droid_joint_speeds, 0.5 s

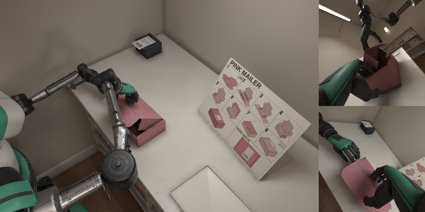R joints 104 14 -81 86 71 -81 50, 543 73 970, -14 -6 -99, 92 37 -15, 58, tips 15 12 124, 21 87 126, 4 84 125, -12 83 121, -27 86 109. L joints 39 37 -12 72 121 -75 -83, 577 214 862, 23 -70 -68, -20 65 -74, 46, tips 15 -17 125, 22 -77 125, 4 -78 125, -12 -78 122, -27 -80 109. Torso joints 190. Base. Camera 227 -647 1820, 38 55 -75, 81 -59 -2

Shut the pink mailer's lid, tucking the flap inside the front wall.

[0.01, -0.07, 0.01, -0.14, 0.06, -0.03, -0.09, 0.63, 0.003, 0.031, -0.003, 0.000, -0.021, 0.000, 0.000, -0.014, 0.000, 0.000, -0.007, 0.000, 0.000, -0.007, 0.000, 0.00, 0.00, 0.00, 0.00, 0.00, 0.00, 0.00, 0.68, 0.000, 0.000, 0.000, -0.002, 0.002, 0.000, 0.000, 0.000, 0.000, 0.000, 0.000, 0.000, 0.000, 0.000, 0.000, 0.000, 0.000, 0.000, 0.000]
